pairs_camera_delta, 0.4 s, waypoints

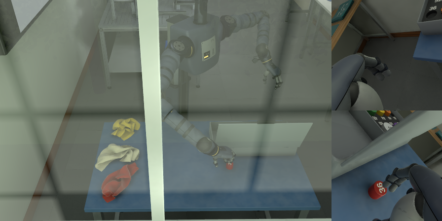R 287 258 1662, 13 76 64, 91 -34 23, 58, tips 15 10 125, 24 83 126, 6 83 125, -10 41 66, -22 39 60. L 640 -158 2030, 2 80 60, -72 -41 56, 60, tips 15 -9 124, 24 -84 125, 7 -85 125, -10 -40 66, -21 -39 60. Base. Camera 1272, -2 -80 -60

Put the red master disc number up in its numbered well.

R: position x=+26 y=-5 z=+12 rotation rx=-0.1 ry=-5.9 rz=-4.5 grip=+1 thumb thumb_x=+0 thumb_y=+0 thumb_z=+0 index index_x=+0 index_y=+0 index_z=+0 middle middle_x=+0 middle_y=+0 middle_z=+0 ring ring_x=+0 ring_y=+0 ring_z=+0 little little_x=+0 little_y=+0 little_z=+0 | L: grip=-1 thumb thumb_x=+0 thumb_y=+0 thumb_z=+0 index index_x=+0 index_y=+0 index_z=+0 middle middle_x=+0 middle_y=+0 middle_z=+0 ring ring_x=+0 ring_y=+0 ring_z=+0 little little_x=+0 little_y=+0 little_z=+0 | base forward=+0 left=+0 turn_left=+0.0
